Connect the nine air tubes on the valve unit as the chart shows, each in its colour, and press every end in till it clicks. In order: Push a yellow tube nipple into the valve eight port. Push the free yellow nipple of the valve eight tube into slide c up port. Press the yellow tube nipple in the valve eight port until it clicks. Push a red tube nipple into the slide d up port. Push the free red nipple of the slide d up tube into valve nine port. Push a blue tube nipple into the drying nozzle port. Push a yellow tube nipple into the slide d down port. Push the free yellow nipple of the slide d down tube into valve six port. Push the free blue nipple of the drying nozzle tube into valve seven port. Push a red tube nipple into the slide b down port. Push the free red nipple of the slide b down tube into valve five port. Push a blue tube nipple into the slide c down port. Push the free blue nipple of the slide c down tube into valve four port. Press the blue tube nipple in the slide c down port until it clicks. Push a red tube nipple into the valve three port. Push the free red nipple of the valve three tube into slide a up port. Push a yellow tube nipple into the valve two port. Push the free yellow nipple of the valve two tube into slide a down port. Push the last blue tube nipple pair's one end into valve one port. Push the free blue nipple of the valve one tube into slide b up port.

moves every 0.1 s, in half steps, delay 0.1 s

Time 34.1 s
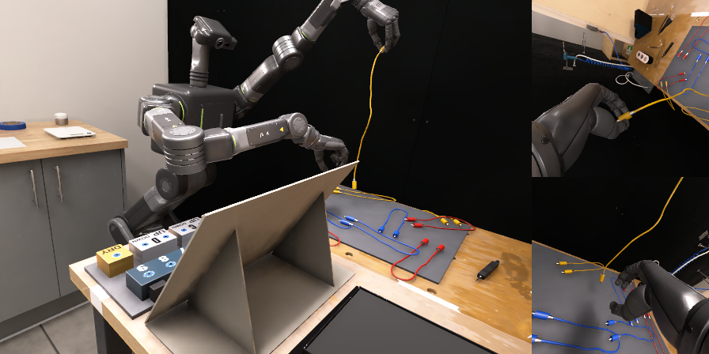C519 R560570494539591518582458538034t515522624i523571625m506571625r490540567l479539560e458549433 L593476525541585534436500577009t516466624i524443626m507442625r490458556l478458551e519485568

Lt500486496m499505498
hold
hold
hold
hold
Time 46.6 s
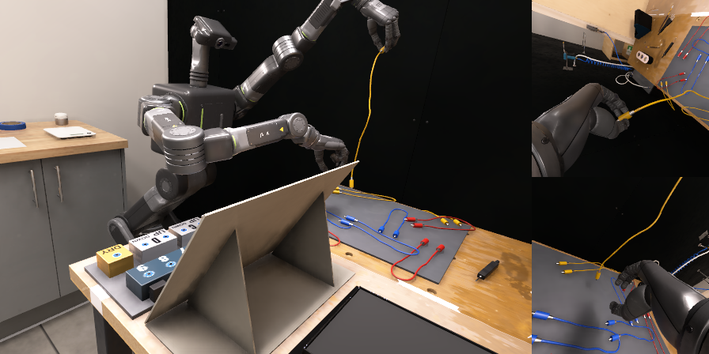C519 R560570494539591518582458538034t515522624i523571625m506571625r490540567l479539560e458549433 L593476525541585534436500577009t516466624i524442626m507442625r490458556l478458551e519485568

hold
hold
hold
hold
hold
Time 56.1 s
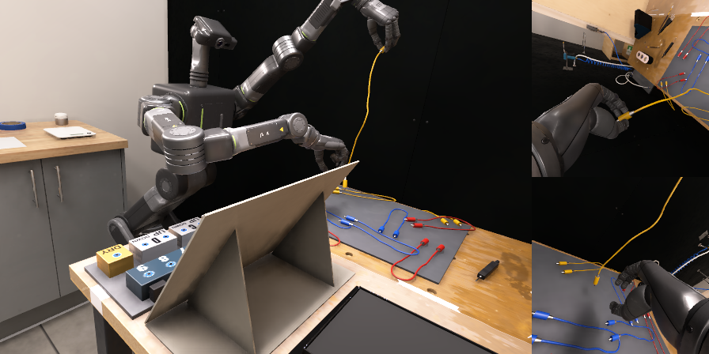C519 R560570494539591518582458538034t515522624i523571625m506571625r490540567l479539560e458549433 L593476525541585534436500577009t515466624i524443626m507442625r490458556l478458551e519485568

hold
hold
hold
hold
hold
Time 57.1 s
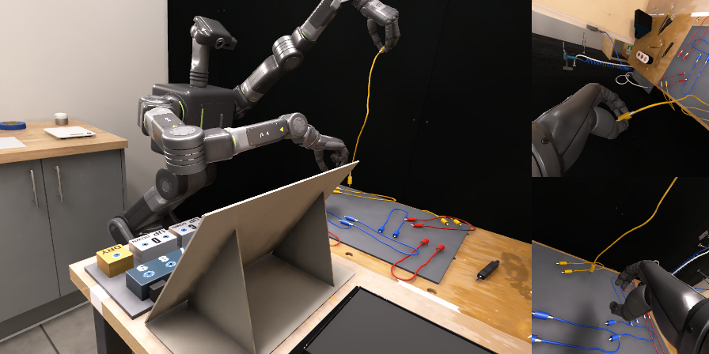C519 R560570494539591518582458538034t515522624i523571625m506571625r490540567l479539560e458549433 L593476525541585534436500577009t514466624i524443626m507442625r490458556l478458551e519485568

hold
hold
hold
hold
hold
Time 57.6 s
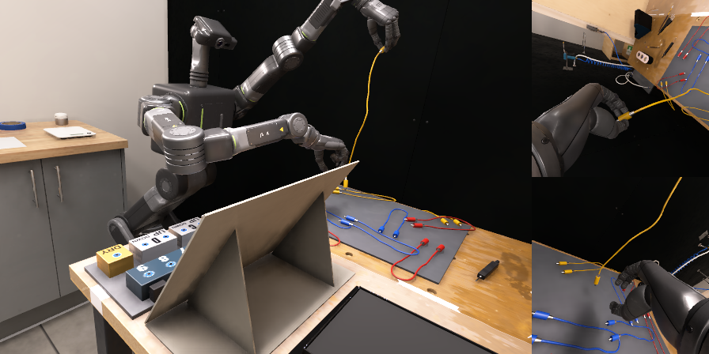C519 R560570494539591518582458538034t515522624i523571625m506571625r490540567l479539560e458549433 L593476525541585534436500577009t515466624i524443626m507442625r490458556l478458551e519485568

hold
hold
hold
hold
hold
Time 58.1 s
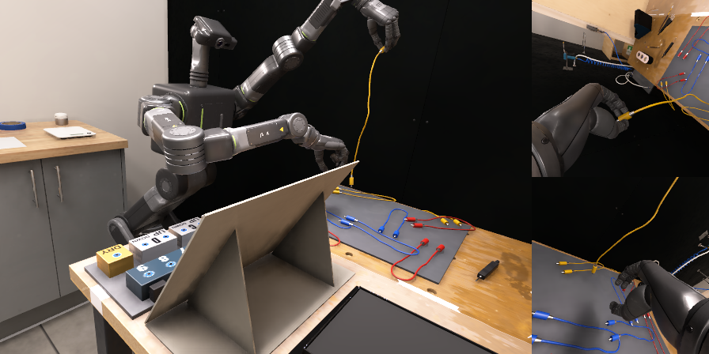C519 R560570494539591518582458538034t515522624i523571625m506571625r490540567l479539560e458549433 L593476525541585534436500577009t515466624i524443626m507442625r490458556l478458551e519485568

hold
hold
hold
hold
Lt503486495
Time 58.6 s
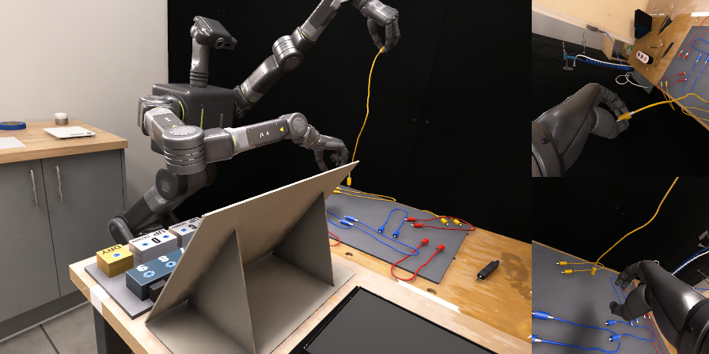C519 R560570494539591518582458538034t515522624i523571625m506571625r490540567l479539560e458549433 L593476525541585534436500577009t515466624i524443626m507442625r490458556l478458551e519485568

hold
hold
hold
hold
hold
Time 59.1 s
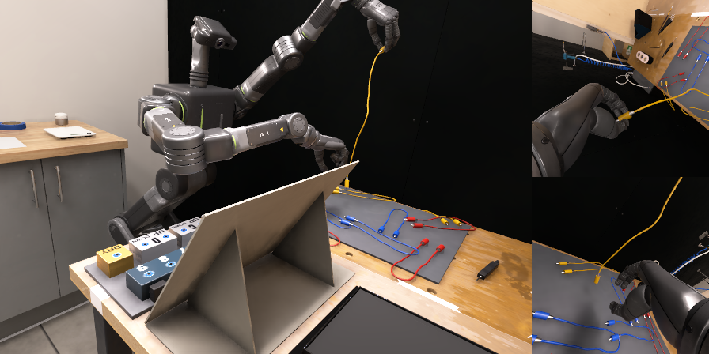C519 R560570494539591518582458538034t515522624i523571625m506571625r490540567l479539560e458549433 L593476525541585534436500577009t515466624i524443626m507442625r490458556l478458551e519485568

hold
hold
hold
hold
hold
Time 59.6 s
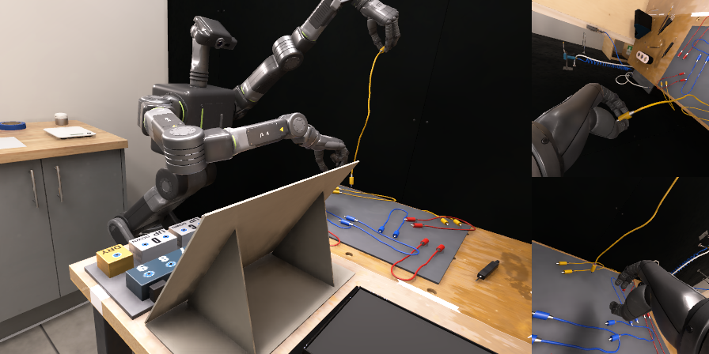C519 R560570494539591518582458538034t515522624i523571625m506571625r490540567l479539560e458549433 L593476525541585534436500577009t515466624i524443626m507442625r490458556l478458551e519485568

hold
hold
hold
hold
hold
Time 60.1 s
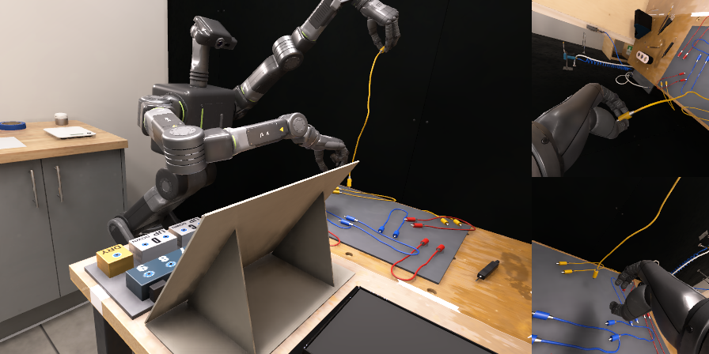C519 R560570494539591518582458538034t515522624i523571625m506571625r490540567l479539560e458549433 L593476525541585534436500577009t515466624i524443626m507442625r490458556l478458551e519485568

hold
hold
hold
hold
hold
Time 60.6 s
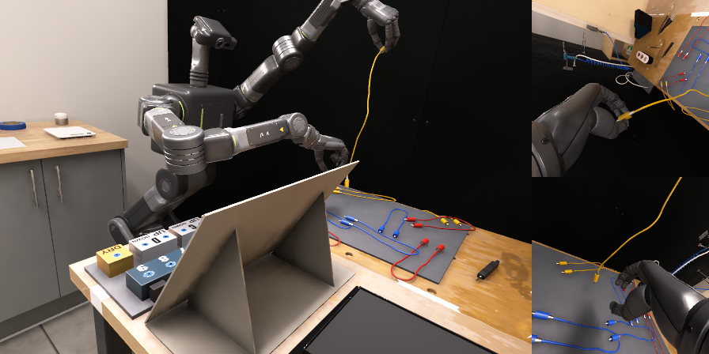C519 R560570494539591518582458538034t515522624i523571625m506571625r490540567l479539560e458549433 L593476525541585534436500577009t515466624i524443626m507442625r490458556l478458551e519485568

hold
hold
hold
hold
hold
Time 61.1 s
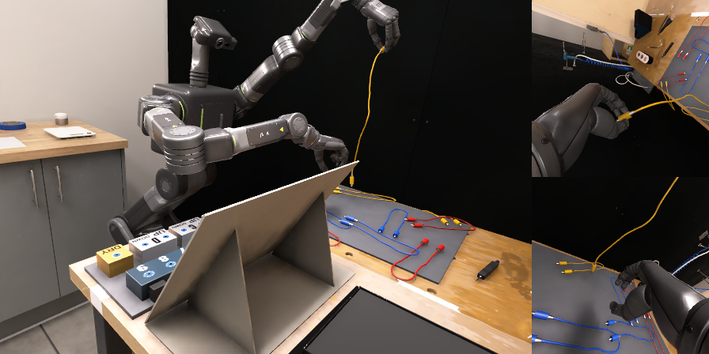C519 R560570494539591518582458538034t515522624i523571625m506571625r490540567l479539560e458549433 L593476525541585534436500577009t515466624i524443626m507442625r490458556l478458551e519485568

hold
hold
hold
hold
hold
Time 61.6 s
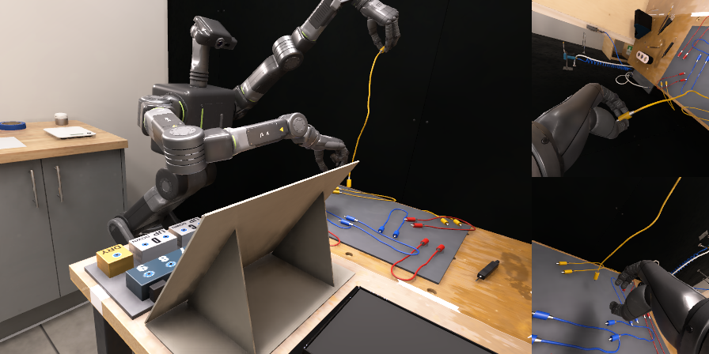C519 R560570494539591518582458538034t515522624i523571625m506571625r490540567l479539560e458549433 L593476525541585534436500577009t515466624i524443626m507442625r490458556l478458551e519485568

hold
hold
hold
hold
hold
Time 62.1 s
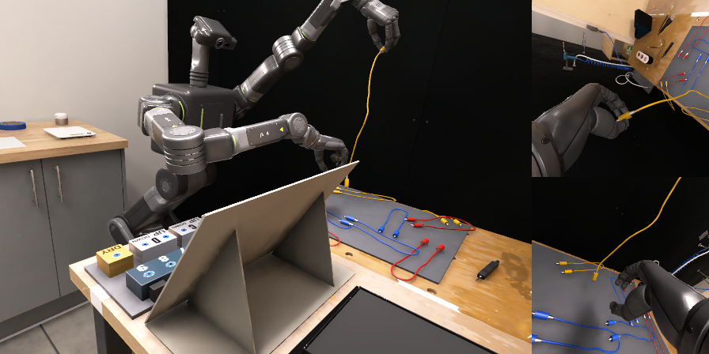C519 R560570494539591518582458538034t515522624i523571625m506571625r490540567l479539560e458549433 L593476525541585534436500577009t515466624i524443626m507442625r490458556l478458551e519485568

hold
hold
hold
hold
hold
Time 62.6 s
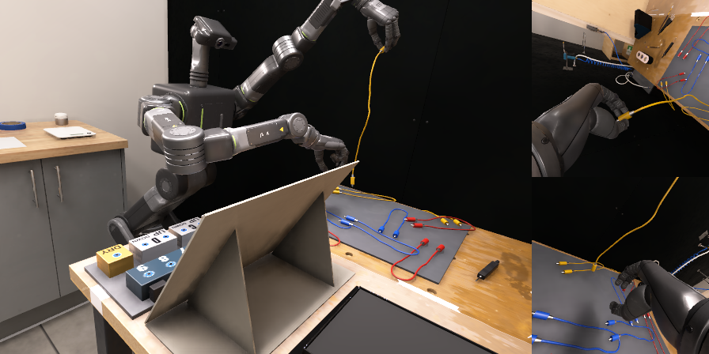C519 R560570494539591518582458538034t515522624i523571625m506571625r490540567l479539560e458549433 L593476525541585534436500577009t515466624i524443626m507442625r490458556l478458551e519485568

Li498507498m499506497
hold
hold
hold
hold
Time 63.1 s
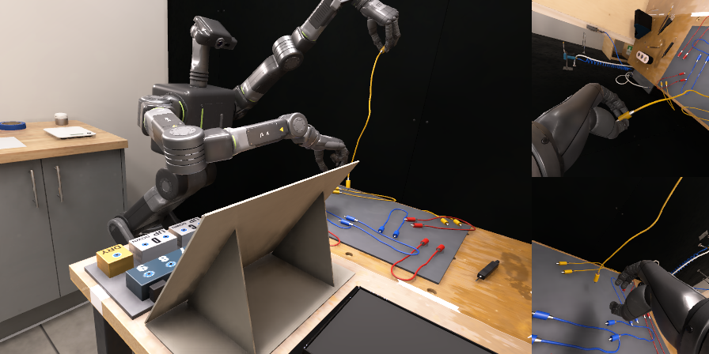C519 R560570494539591518582458538034t515522624i523571625m506571625r490540567l479539560e458549433 L593476525541585534436500577009t516466624i523442626m506442625r490458556l478458551e519485568

hold
hold
hold
Lt501487495i499509497
hold
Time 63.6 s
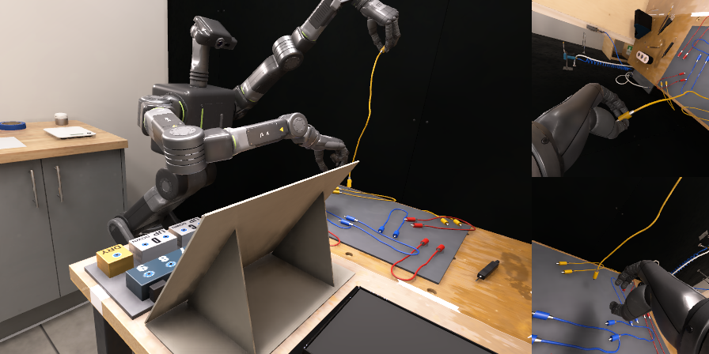C519 R560570494539591518582458538034t515522624i523571625m506571625r490540567l479539560e458549433 L593476525541585534436500577009t516465624i523442626m506442625r490458556l478458551e519485568

hold
hold
hold
hold
hold
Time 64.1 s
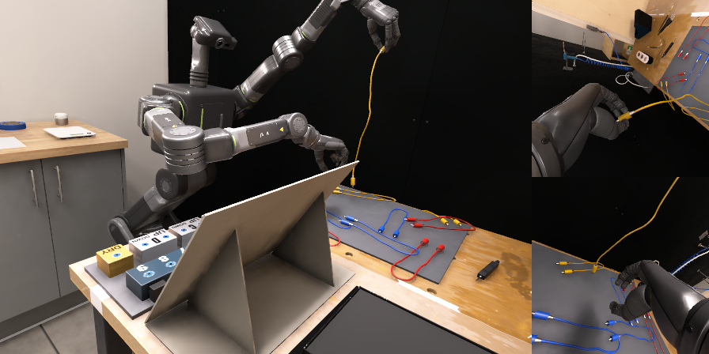C519 R560570494539591518582458538034t515522624i523571625m506571625r490540567l479539560e458549433 L593476525541585534436500577009t515466624i524443626m506442625r490458556l478458551e519485568

hold
hold
hold
hold
hold
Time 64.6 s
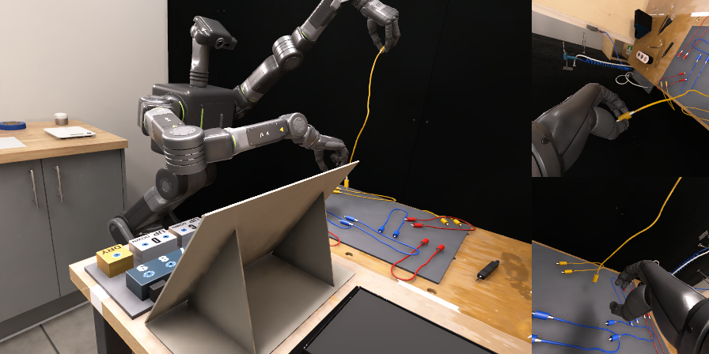C519 R560570494539591518582458538034t515522624i523571625m506571625r490540567l479539560e458549433 L593476525541585534436500577009t515466624i524443626m506442625r490458556l478458551e519485568

hold
hold
Lt500486496
hold
hold
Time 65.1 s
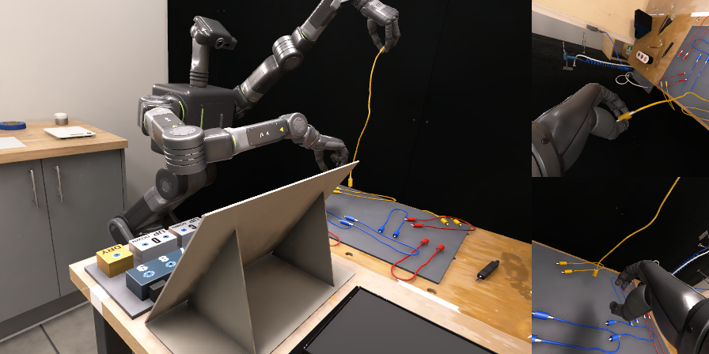C519 R560570494539591518582458538034t515522624i523571625m506571625r490540567l479539560e458549433 L593476525541585534436500577009t515466624i524443626m506442625r490458556l478458551e519485568

hold
hold
hold
hold
hold
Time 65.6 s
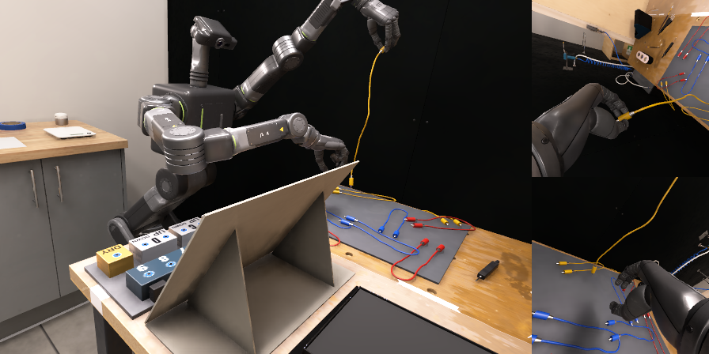C519 R560570494539591518582458538034t515522624i523571625m506571625r490540567l479539560e458549433 L593476525541585534436500577009t514466624i524443626m506442625r490458556l478458551e519485568

hold
hold
hold
hold
hold
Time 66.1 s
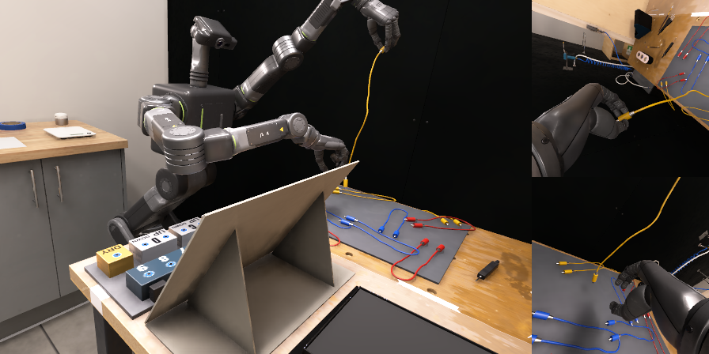C519 R560570494539591518582458538034t515522624i523571625m506571625r490540567l479539560e458549433 L593476525541585534436500577009t514466624i524443626m506442625r490458556l478458551e519485568

hold
hold
hold
hold
hold
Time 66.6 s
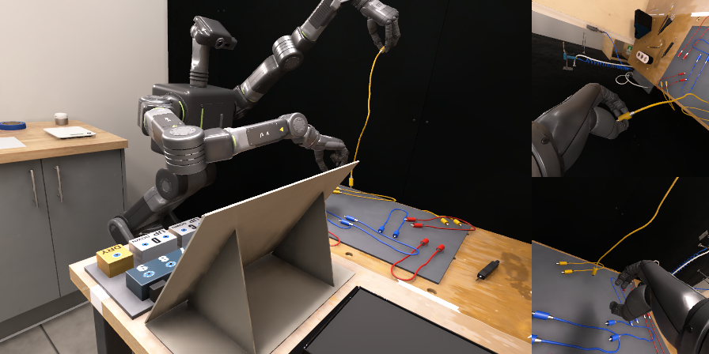C519 R560570494539591518582458538034t515522624i523571625m506571625r490540567l479539560e458549433 L593476525541585534436500577009t514466624i524443626m506442625r490458556l478458551e519485568

hold
hold
Lt502486496
hold
hold
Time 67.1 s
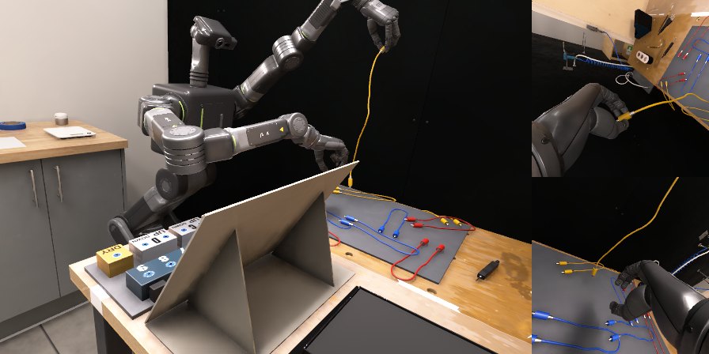C519 R560570494539591518582458538034t515522624i523571625m506571625r490540567l479539560e458549433 L593476525541585534436500577009t515466624i524443626m506442625r490458556l478458551e519485568

hold
hold
hold
hold
hold
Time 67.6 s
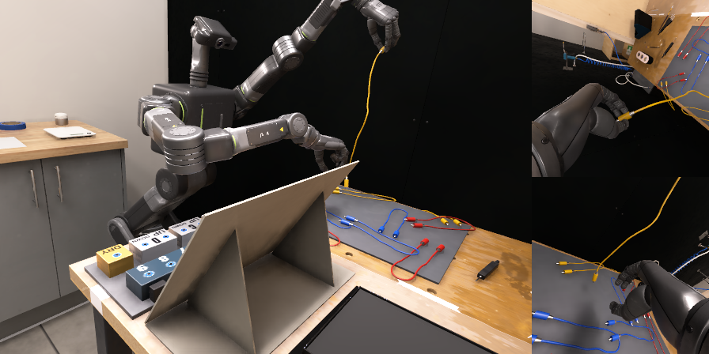C519 R560570494539591518582458538034t515522624i523571625m506571625r490540567l479539560e458549433 L593476525541585534436500577009t515466624i524443626m506442625r490458556l478458551e519485568

hold
hold
hold
hold
hold
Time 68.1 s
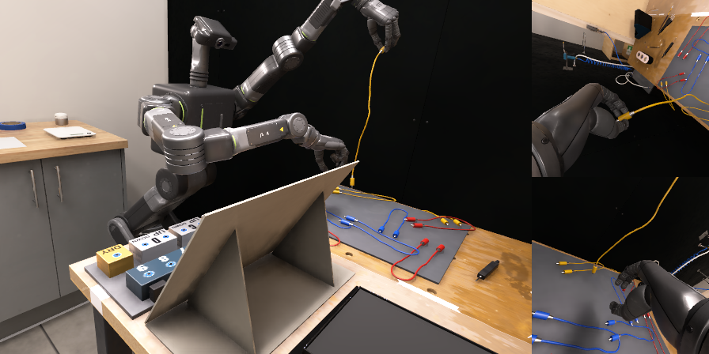C519 R560570494539591518582458538034t515522624i523571625m506571625r490540567l479539560e458549433 L593476525541585534436500577009t515466624i524443626m506442625r490458556l478458551e519485568

hold
hold
hold
hold
hold
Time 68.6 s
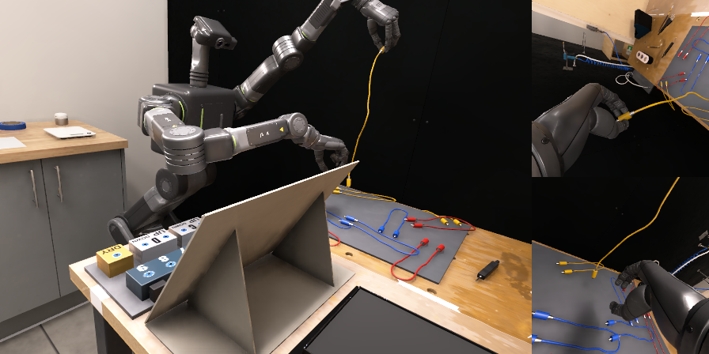C519 R560570494539591518582458538034t515522624i523571625m506571625r490540567l479539560e458549433 L593476525541585534436500577009t515466624i524443626m506442625r490458556l478458551e519485568

hold
hold
hold
Lt502486495m500505498
hold
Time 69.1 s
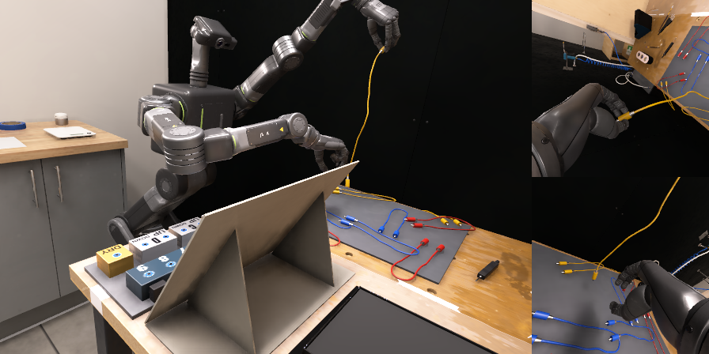C519 R560570494539591518582458538034t515522624i523571625m506571625r490540567l479539560e458549433 L593476525541585534436500577009t515466624i524443626m506442625r490458556l478458551e519485568

hold
hold
hold
hold
hold
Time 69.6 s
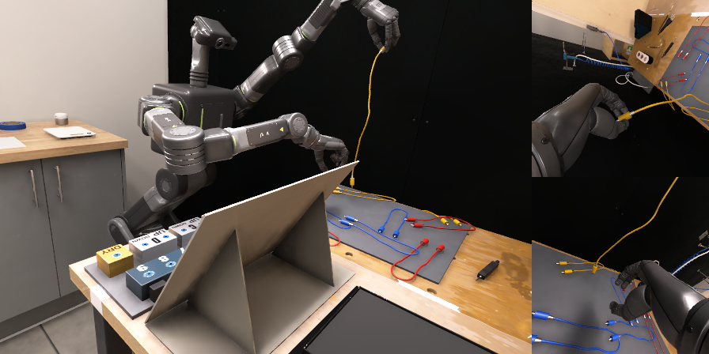C519 R560570494539591518582458538034t515522624i523571625m506571625r490540567l479539560e458549433 L593476525541585534436500577009t515466624i524443626m506442625r490458556l478458551e519485568

hold
hold
hold
hold
hold
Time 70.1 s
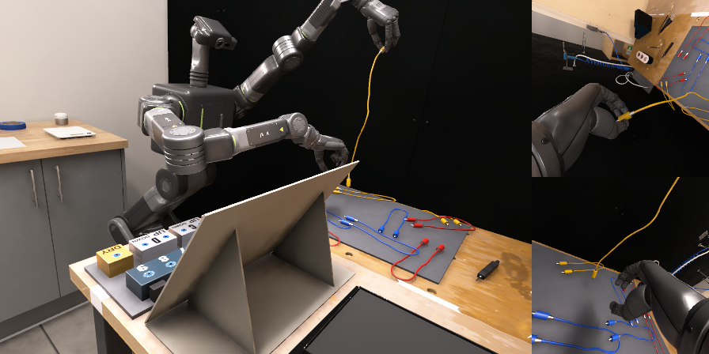C519 R560570494539591518582458538034t515522624i523571625m506571625r490540567l479539560e458549433 L593476525541585534436500577009t515466624i524443626m506442625r490458556l478458551e519485568

hold
hold
hold
hold
hold
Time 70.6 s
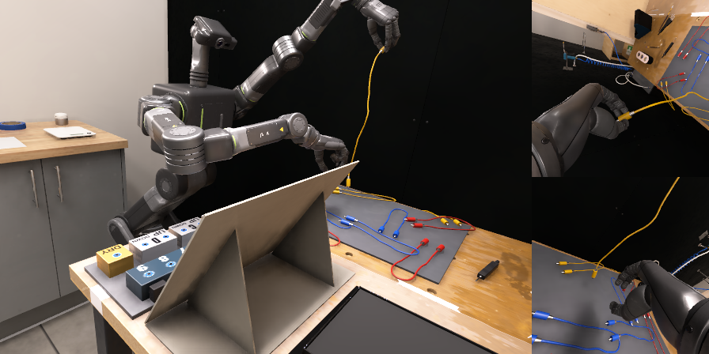C519 R560570494539591518582458538034t515522624i523571625m506571625r490540567l479539560e458549433 L593476525541585534436500577009t515466624i524443626m506442625r490458556l478458551e519485568

hold
hold
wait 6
Lt503486495i498509497
Rt500499500i500501500m500501500
R504500504504504504500
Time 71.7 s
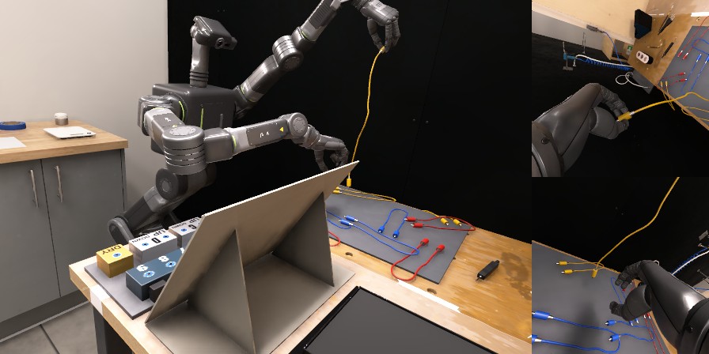C519 R560570494539591518582458538034t515522624i523571625m506571625r490540567l479539560e458549433 L593476525541585534436500577009t515466624i524443626m506442625r490458556l478458551e519485568

R514504508512510510500
R526510512518518514500
R532512514522522518500
R534514516524524520500
R534512516524522518500
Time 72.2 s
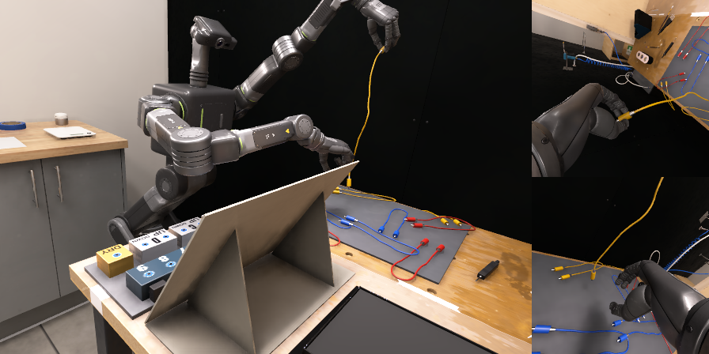C519 R565572496532591524589462524036t515522624i523572625m507572625r490540567l479539560e463550436 L593476525541585534436500577009t515466624i524443626m506442625r490458556l478458551e519485568

R534514516524522518500
R534514514524524520500
R534516518524524520500
R536518522524524518500
R532524532520520516500
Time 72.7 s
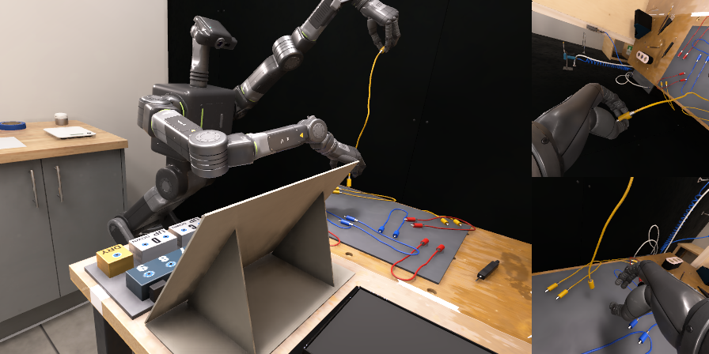C519 R574576500523589539597476498036t515522624i523572625m507572625r490540567l479539560e471553443 L593476525541585534436500577009t515466624i524443626m506442625r490458556l478458551e519485568

R528528542514516512500e534508536
R521528548508510508500 Le500502498
R515522544504504502500
R506514530
R500508516
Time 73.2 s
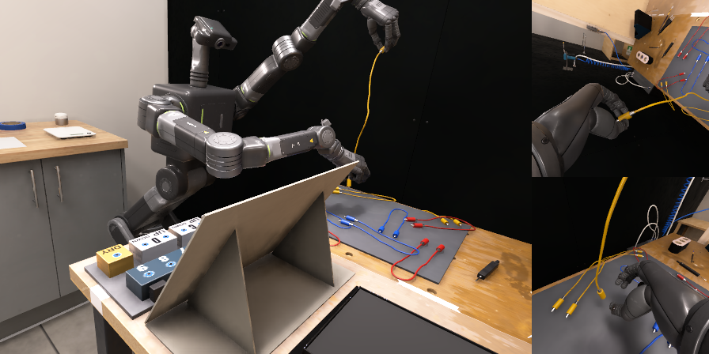C519 R581583510520586547598487484036t515522624i523572625m507572625r490540567l479539560e479555452 L593475525541585534436500577009t515466624i524443626m506442625r490458556l478458551e519485568

hold
hold
hold
hold
hold
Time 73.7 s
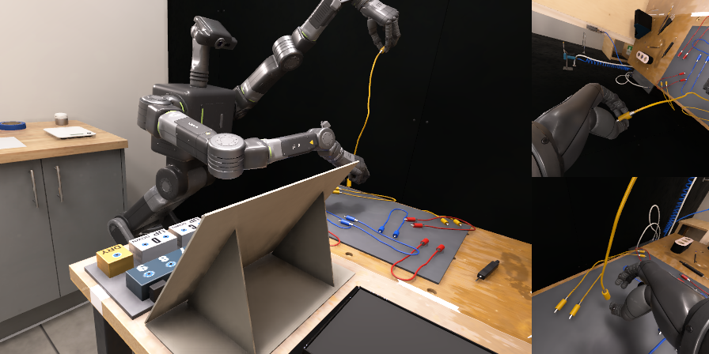C519 R581584512520586547598486484036t515522624i523572625m507572625r490540567l479539560e480556453 L593476525541585534436500577009t515466624i524443626m506442625r490458556l478458551e519485568

R498498500
R498498498
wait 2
R498500504
R502510518496504506500t500502500r500500499
R508520532490506510500t500507500i500497500m500497500r500500498l500500499
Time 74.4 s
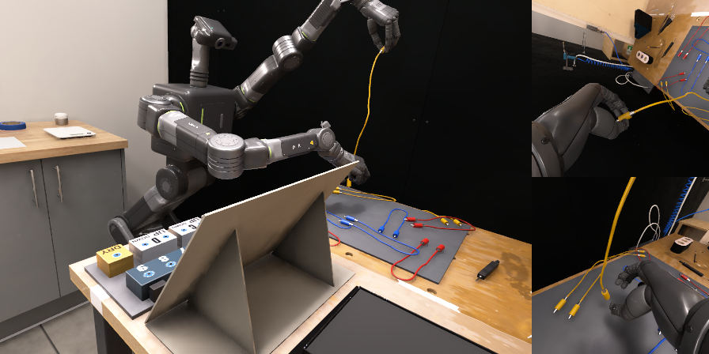C519 R581584512520586547598486484036t515522624i523572625m507572625r490540567l479539560e480556453 L593476525541585534436500577009t515466624i524443626m506442625r490458556l478458551e519485568

R512522538488504512500t500501500i501500500m500499500r500500499l499500500
R510520532490504510500t500505499i500497499m500497499r500500499l500500499
R504512518t500497500i500501500m500500501r500500501l500500501
hold
R496498500i500501501m500501501
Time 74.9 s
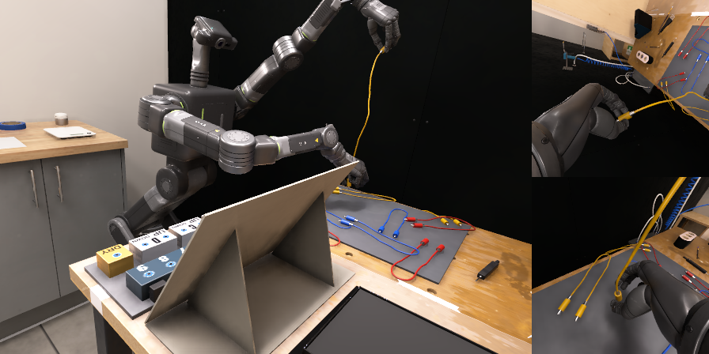C519 R584589518514590540598493481030t515525624i524570625m507570625r490540566l479539559e486555461 L593476525541585534436500577009t515466624i524443626m506442625r490458556l478458551e519485568

Rt500501501i500499501m500497500
Rt500504500i500496500m500494499
Ri500494500m500494500 Lt501487496
Rt500505500i500494500m500495500
Ri500495500m500495500
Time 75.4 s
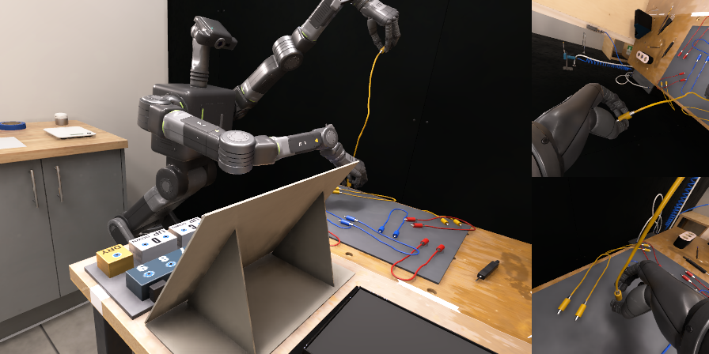C519 R583589518514590540598493481024t515527624i524566626m507565625r490540566l479539560e485555461 L593476525541585534436500577009t515466624i524443626m506442625r490458556l478458551e519485568

Rt500503500i500494500m500495500
Rt500504500i500494500m500495500
Rt500504500i500494500m500495500
Rt500504500
Rt500501500m500499500
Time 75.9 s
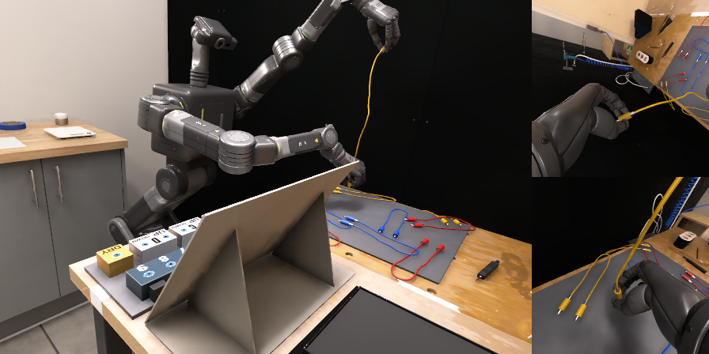C519 R583589518514590540598493481011t515532625i524558626m507558626r490540566l479539560e486555461 L593476525541585534436500577009t515466624i524443626m506442625r490458556l478458551e519485568

Rt500505498i499497499m500497498r500500499l500500499
Rt500511497i499495498m499494497r500500497l501500497
Rt501513495i499494497m499493496
Rr500500497l501500497
Rt500510497i499497499m500492497r500500497l501500497
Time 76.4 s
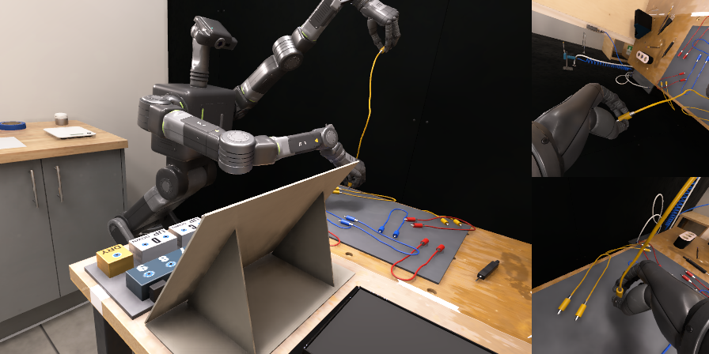C519 R583589518514590540598493481006t516535623i523554624m506557625r490540563l479539557e486555461 L593476525541585534436500577009t515466624i524443626m506442625r490458556l478458551e519485568

Rt499507499i500498500m500494498r500500497
Rr500500497l500500498
Rr500500497l500500498
Rt499508497l500500498
hold
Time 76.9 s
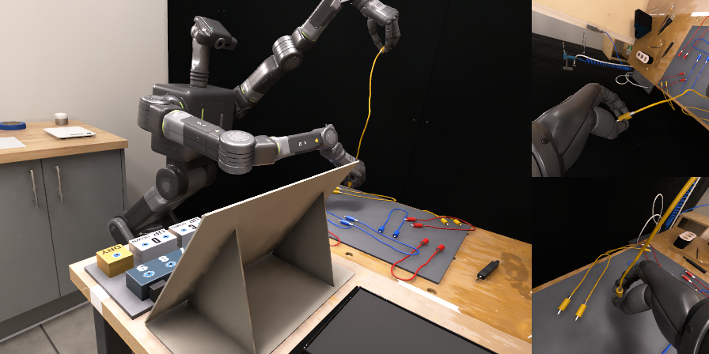C519 R583589518514590540598493481006t516535624i524554625m506557626r491540559l479539553e486555461 L593476525541585534436500577009t515466624i524443626m506442625r490458556l478458551e519485568

R498492500t499507498i499498499r499501498l500501499 L498510500498502502500
R498484500 L498532498498504504500
R498476500 L502550500496506506500t503486496
R498468502t499508497r500502499l500501499 L504566500496506508500
R496458500498500500500 L504586496494510512500
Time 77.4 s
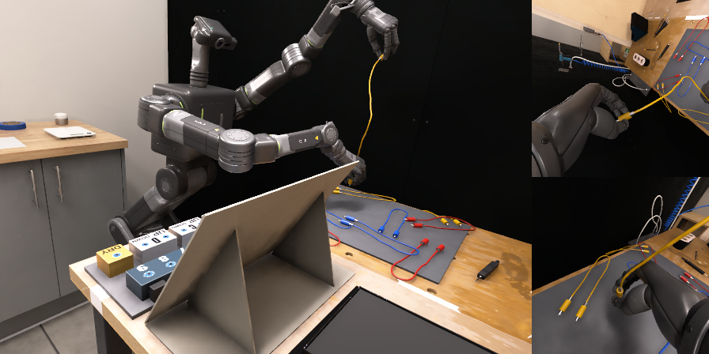C519 R583586518514590540598493481006t516534624i523554625m506557626r490540557l479540552e486554461 L594483524540586531439499579009t515466624i524443626m506442625r490458556l478458551e528490575

R486454492498500502500 L504602492492512514500e563572553
R472456482496500502500 L506612492492512516500e555576551
R460464474496500502500 L506614492492512516500
R454470471496500502500e476478462 L506612490492512516500
R452476471494500504500t498509497m500492496r500501499l500501500 L506608488492512516500
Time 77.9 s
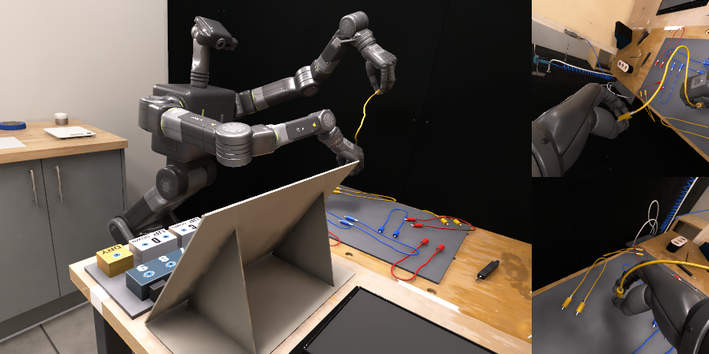C519 R578577515513592538598494481006t516535624i523554625m506557626r490542556l478541551e484549456 L596511522531592523447497585009t515466624i524443626m506442625r490458556l478458551e544508588

R452480471494500504500t498507498m500493497 L506610490492512516500
R450482471494498504500t498509497 L506612492492514516500
R450484469494498502500t499510497i499497499m499492496 L508614492490514514500
R450484469494500502500t499512497m499491496 L508610490490512514500e512570524
R450486469494500504500 L506610490492512514500e508566520
